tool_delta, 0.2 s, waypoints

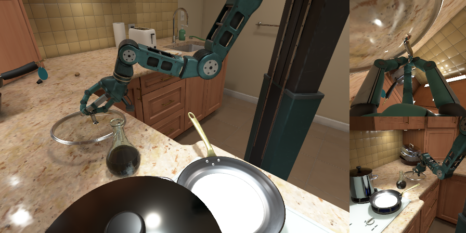R -297 317 572, -78 52 -36, -33 -82 -46, 0, tips 0 -12 151, 4 3 151, -6 4 152. Camera 415, 0 51 86, 100 0 0

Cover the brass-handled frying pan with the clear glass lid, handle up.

R500501498500500500505t500513493i482490487m520489486
